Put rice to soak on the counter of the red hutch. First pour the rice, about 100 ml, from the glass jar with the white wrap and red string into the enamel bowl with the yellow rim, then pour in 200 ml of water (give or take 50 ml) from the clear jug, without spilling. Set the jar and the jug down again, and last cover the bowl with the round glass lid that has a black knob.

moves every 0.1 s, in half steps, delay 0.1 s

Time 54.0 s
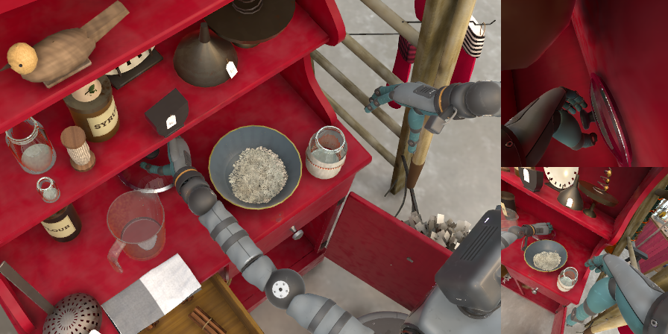C564 R578785415481597487435498576096t515488623i521606624m504607626r488607622l472605602e651781423 L451848431414541531470509405051t515487625i521421625m504420625r487420621l473419609e528827344

Lt500489500i500512500m500512500r500512500l500507500
Lt500496500i500505500m500505500r500505500l500505500
Lt500500499i500501500m500501500r500505500l500505500
Lt500494498i500501499m500500499r500503500l500504500
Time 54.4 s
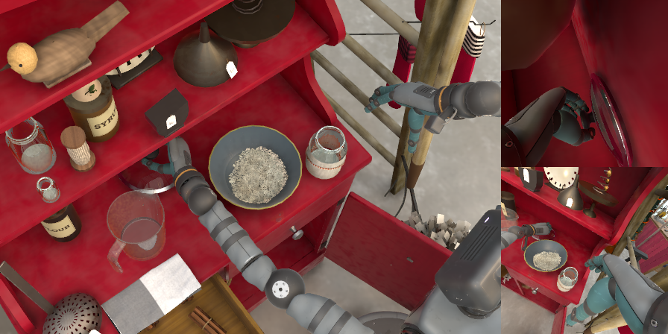C564 R578785415481597487435498576096t515488623i521606624m504607626r488607622l472605602e651781423 L451848431414541531470509405033t515478625i521431626m504431626r487432621l473430609e528827344

Lt501488497i500505499m500502499
Lt501485497i500507499m500503499
Li500507498m500504499
Lt500487497i500508498m500506498r500502500l500502500
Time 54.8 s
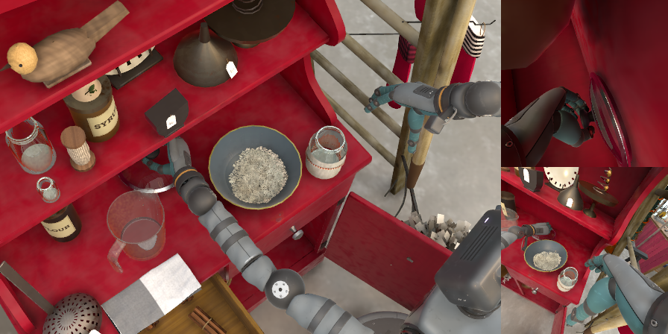C564 R578785415481597487435498576096t515488623i521606624m504607626r488607622l472605602e651781423 L451848431414541531470508405029t516475624i521432626m504430625r487435621l473433609e528827344

Lm501507498
hold
hold
hold
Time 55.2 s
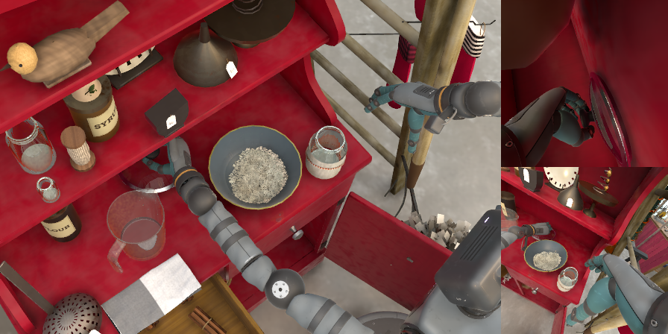C564 R578785415481597487435498576096t515488623i521606624m504607626r488607622l472605602e651781423 L451848431414541531470509405028t516474624i522432625m504430625r487437621l473435609e528827344

L508490493500502500500
L507478490500506500500
L506462487502508501500
L507450485502512501500
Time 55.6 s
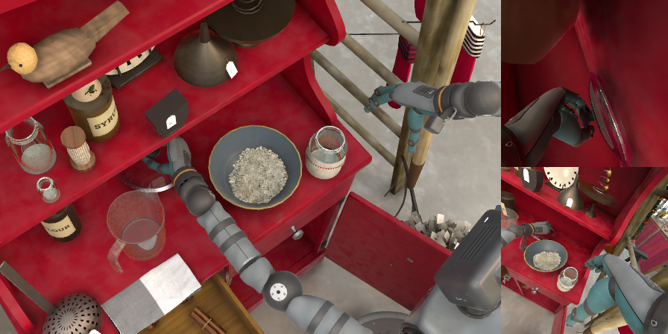C564 R577785416481597487435498576096t515488623i521606624m504607626r488607622l472605602e651781423 L451846430415541533467508406025t516473624i522435625m504431625r487437621l473435609e527827342

L510440483500512500500
L514434480500510500500t499490498i499504499m500507498r500501500l500501500
L517432477500508500500
L522436477500506500500
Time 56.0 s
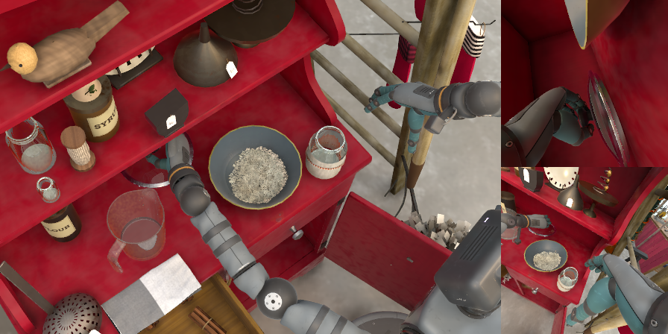C564 R578785415481597487435498576096t515488623i521606624m504607626r488607622l472605602e651781423 L453833428418540540460509409022t516470623i522436624m504432625r488437621l472436609e524823337

L536446479500506500500i499504499m500508498r500501500l500501500
L552460482500508500500
L568476485500508500500e480492447
L583486488500510500500
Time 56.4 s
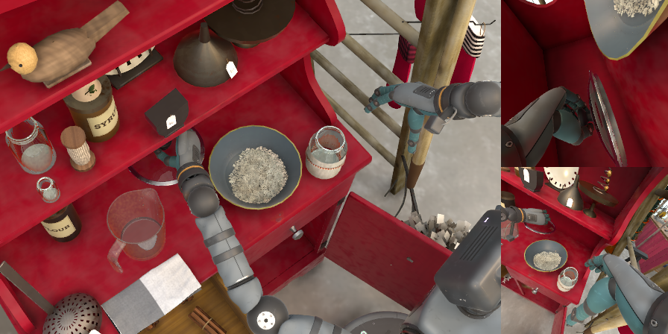C564 R577785415481597487435498576096t515488623i521606624m504607626r488607622l472605602e651781423 L461823424420540544455508411020t516470623i521438624m503433625r488438621l472437609e519820328

L589492488500510500500
L589492488501510498500t498491498m501508498r500501500l500501500
L587494488501512498500
L586496489500512500500
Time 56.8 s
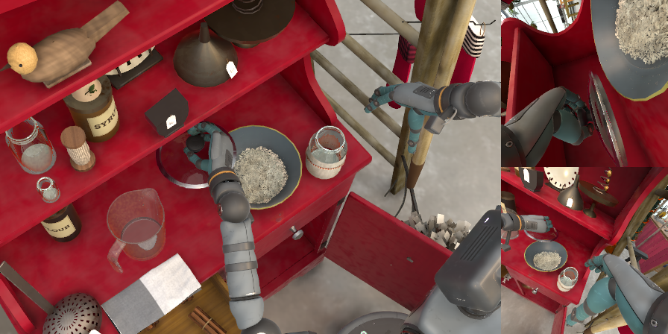C564 R578785415481597487435498576096t515488623i521606624m504607626r488607622l472605602e651781423 L480821422423540550448509415020t516470623i521438624m503433625r488439621l472437609e516819317

L586500489500510500500
L586502489500510500500t498491498i500503500m501508497r500501500
L585502488501510498500t498493498i500502500
L582502489498510499500m501507497
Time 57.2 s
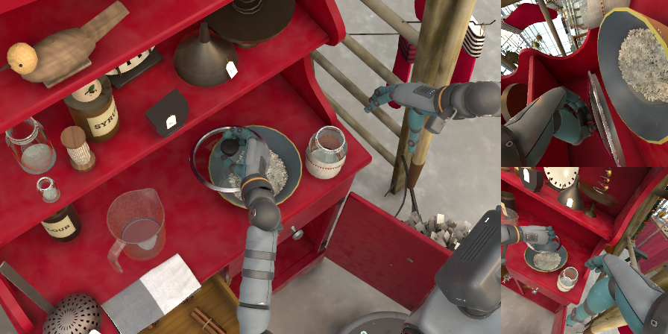C564 R578785415481597487435498576096t515488623i521606624m504607626r488607622l472605602e651781423 L499821421428540556442508419021t516471624i521438624m504433626r488440621l472438609e515821312

L571502489498510499500t498495499i499501500m501506498
L557500491500508500500t498495499i499500500m500505498
L531500495t498496499
hold
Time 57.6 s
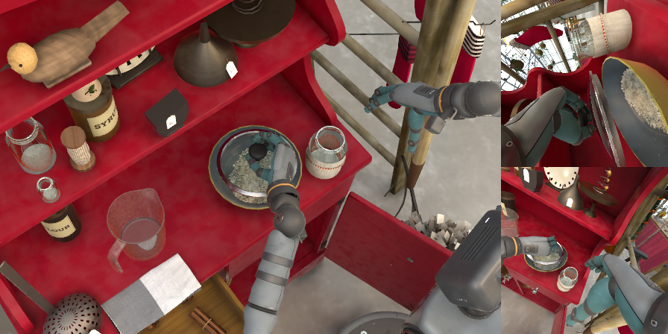C564 R578785415481597487435498576096t515488623i521606624m504607626r488607622l472605602e651781423 L513822419431540560437508423022t516472624i521437625m504433625r488440621l472438609e515822311

L503498499
Li500501500
Lt498494499i500502500m501506499
L501502498t498493498m501506498
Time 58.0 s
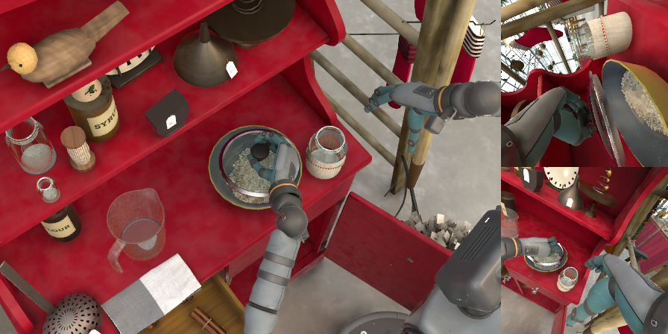C564 R577785415481597487435498576096t515488623i521606624m504607626r488607622l472605602e651781423 L513822419431540560437508423023t515472624i521436625m504433625r488440621l472438609e515822311

L500508500504500500500t498493499
L497518501506500501500t498495499m500504498
L497526503508500502500t499496500i499501500m500504499
L497532503510500502500t499497499m500503499
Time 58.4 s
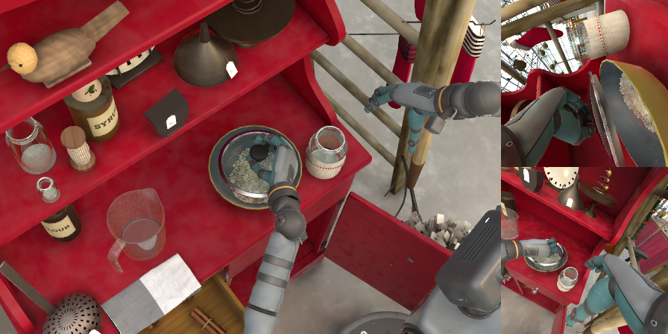C564 R578785415481597487435498576096t515488623i521606624m504607626r488607622l472605602e651781423 L512825420431538562437511423023t515472624i521436625m504433625r488440621l472438609e515824311

L499532502510500502500t500498500i499500500
L499530502506500501500
L500526500504500500500t499499500i500499500m500502500
L501522498
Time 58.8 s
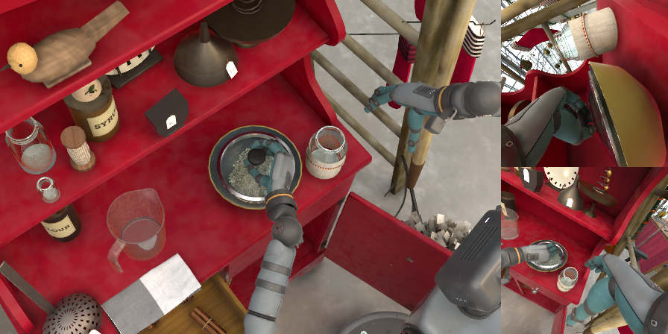C564 R578785415481597487435498576096t515488623i521606624m504607626r488607622l472605602e651781423 L512832421431534564437515424024t516473625i521436626m504433625r488440621l472438609e515832309

L501518498
L501514498
L501510498
L501504498t499499499
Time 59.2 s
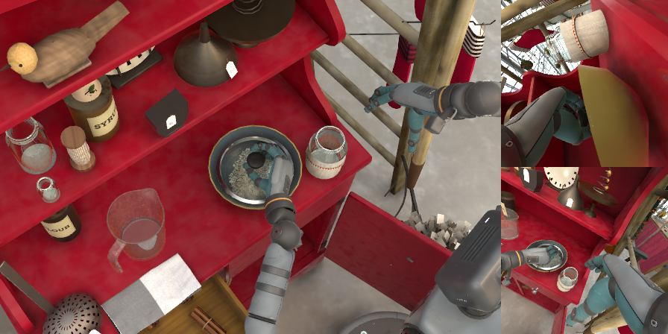C564 R578785415481597487435498576096t515488623i521606624m504607626r488607622l472605602e651781423 L511837421431533564437515424024t516473625i521435626m503433626r488440621l472438609e516835309

hold
Lt499499500
Lt499498500m501502499
L501500498t499497499i500501499
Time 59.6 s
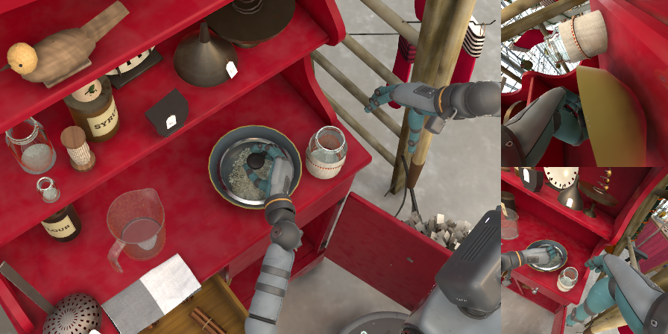C564 R578785415481597487435498576096t515488623i521606624m504607626r488607622l472605602e651781423 L511837421431533564437515424025t516474624i521435626m504434626r488440621l472438609e516836309

Lt500499500i500501500m500501500
Lt500501500i500499500m499499500r500499500l500499500
Lt500502500i500498500m499498500r500498500l500498500
Lt500502500i500497500m500498500r500497500l500497500
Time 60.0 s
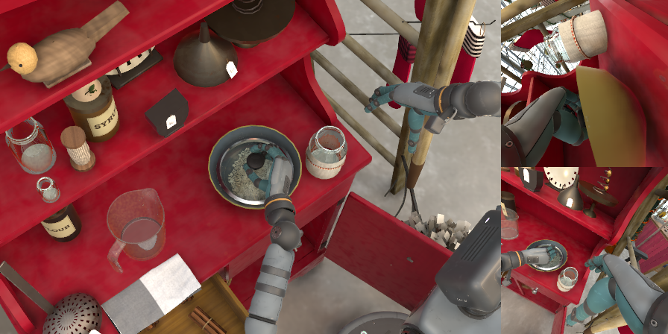C564 R578785415481597487435498576096t515488623i521606624m504607626r488607622l472605602e651781423 L511837421431533564437515424026t516474624i521434626m503433626r488440621l472437609e516836309

Lt500503500i500497500m500497500r500497500l500497500
Lt500507500i500493500m500494500r500493500l500493500
Lt499514500i500488500m500489500r500486500l500486501
Lt499518500i500485500m501486500r500481500l500482500
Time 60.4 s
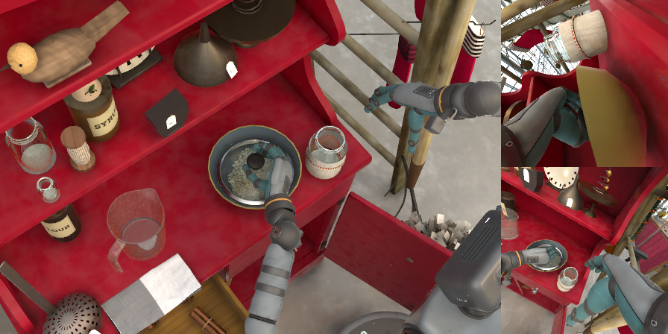C564 R578785415481597487435498576096t515488623i521606624m504607626r488607622l472605602e651781423 L511837421431533564437515424035t516479624i521429626m503428626r488434621l472431609e516836309

Lt500518500i500483500m501484500r500478500l500482500
Li500486500m500486500r500484500l501486498
Lt500506500r500489500
Lm500496499l500495498
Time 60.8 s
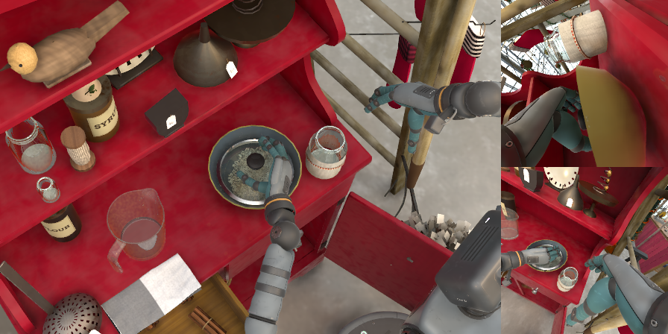C564 R578785415481597487435498576096t515488623i521606624m504607626r488607622l472605602e651781423 L511837421431533564437515424074t515498624i521409626m504410626r487410622l473410609e516836309

Lr500498500
hold
hold
Ll500498499
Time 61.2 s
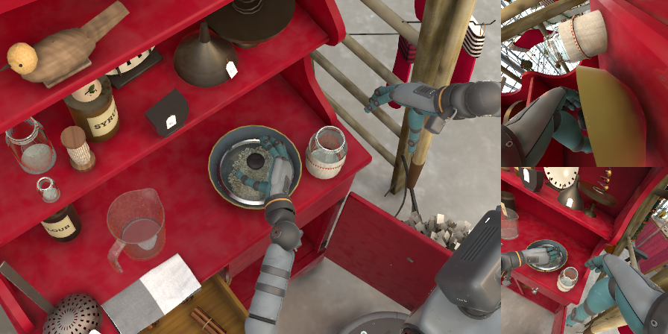C564 R578785415481597487435498576096t515488623i521606624m504607626r488607622l472605602e651781423 L511837421431533564437515424077t515499624i521407626m504407625r487407622l473408608e516836309

hold
hold
hold
Ll499497499
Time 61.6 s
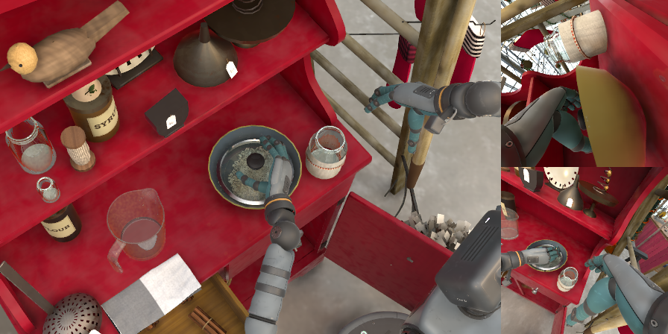C564 R578785415481597487435498576096t515488623i521606624m504607626r488607622l472605602e651781423 L511837421431533564437515424077t515499624i521407626m504407625r487407622l473409608e516836309

hold
hold
hold
hold
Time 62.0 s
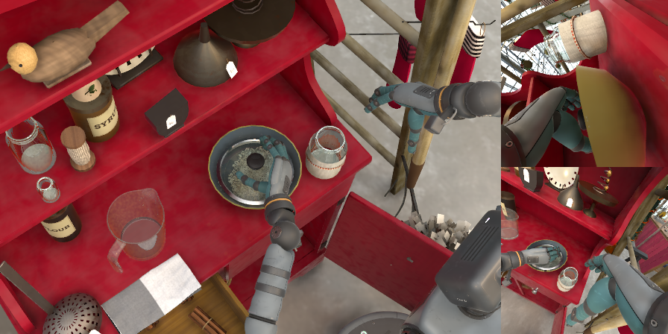C564 R578785415481597487435498576096t515488623i521606624m504607626r488607622l472605602e651781423 L511837421431533564437515424077t515499624i521407626m504407625r487407622l472406608e516836309

L503494499
L503486497
L503474495e495478497
L501462489
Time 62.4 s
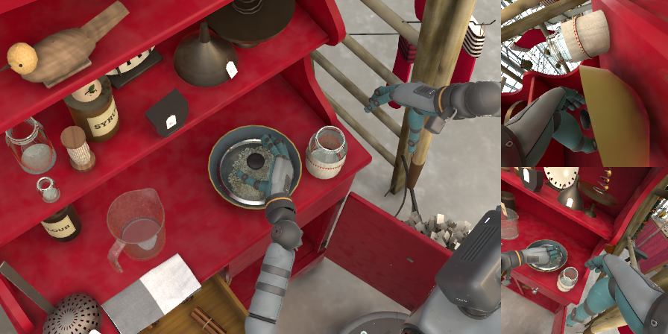C564 R578785415481597487435498576096t515488623i521606624m504607626r488607622l472605602e651781423 L512835421431533564437515424077t515499624i521407626m504407625r487407622l472406608e516835309

L501450478
R502498496 L502440463
L502430448
L504426440
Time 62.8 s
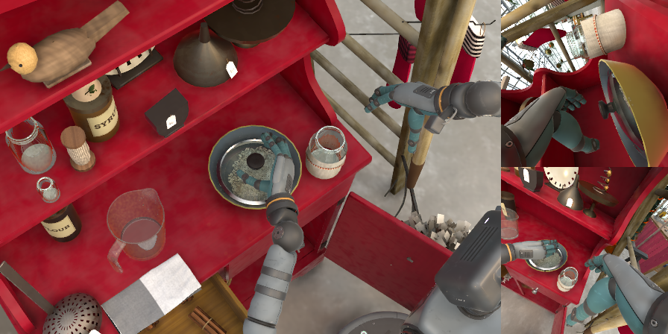C564 R578785415481597487435498576096t515488623i521606624m504607626r488607622l472605602e651781423 L512824415431533564437515424077t515499624i521407626m504407625r487407622l472406608e514828305

L503426435
L503430437
L502440448
L501454461
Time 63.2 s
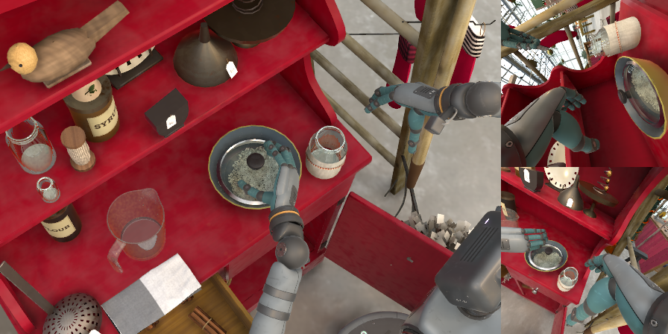C564 R578784415481597487435498576096t515488623i521606624m504607626r488607622l472605602e651781423 L512808402431533564437515424077t515499624i521407626m504407625r487407622l472406608e515819295

L501474478
hold
hold
L503500499
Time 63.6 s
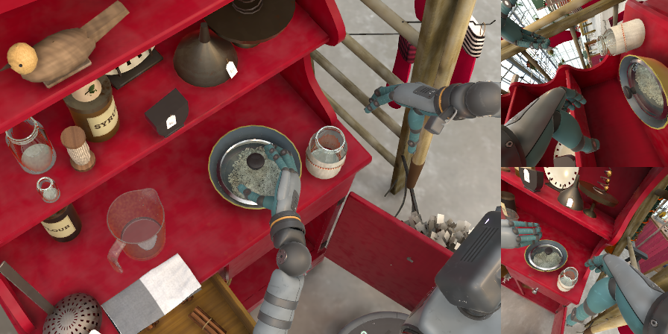C564 R577785415481597487435498576096t515488623i521606624m504607626r488607622l472605602e651781423 L512803398431533564437515424077t515499624i521407626m504407625r487407622l472406608e516816291

hold
hold
hold
hold
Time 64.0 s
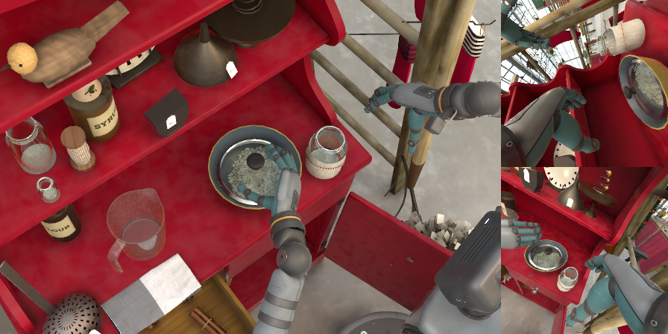C564 R578785415481597487435498576096t515488623i521606624m504607626r488607622l472605602e651781423 L512803398431533564437515424077t515499624i521407626m504407625r487407622l472406608e516816291

hold
hold
hold
hold
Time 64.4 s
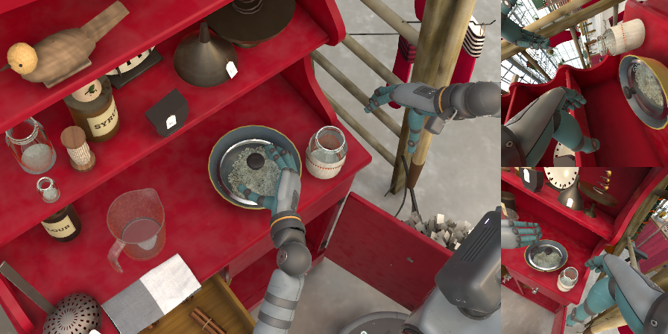C564 R578785415481597487435498576096t515488623i521606624m504607626r488607622l472605602e651781423 L512803398431533564437515424077t515499624i521407626m504407625r487407622l472406608e516816291

hold
hold
hold
hold
